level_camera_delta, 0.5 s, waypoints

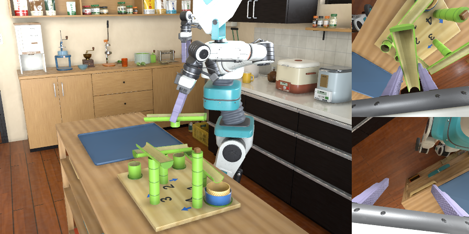R 61 282 2172, 0 100 0, -23 0 -97, 128. L -8 372 1227, -34 94 8, -20 1 -98, 43. Base. Camera 656, 0 29 96, 100 1 0

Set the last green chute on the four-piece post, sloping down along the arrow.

R500500500 L556490359499441500492 B500500500
